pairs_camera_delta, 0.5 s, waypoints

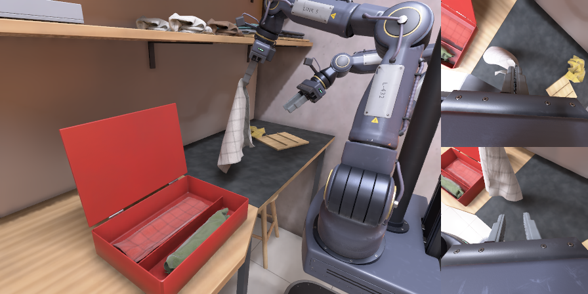R 249 -143 905, -76 63 17, -10 -38 92, 33. L 85 -222 802, -35 75 55, 16 -54 83, 2. Base. Camera 471, 2 -93 -38

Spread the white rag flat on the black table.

R: rotation rx=-0.1 ry=+0.1 rz=+0.0 | L: position x=+0 y=-1 z=+2 rotation rx=+6.5 ry=-13.3 rz=-9.3 grip=-2 | base forward=+0 left=+0 turn_left=+0.0
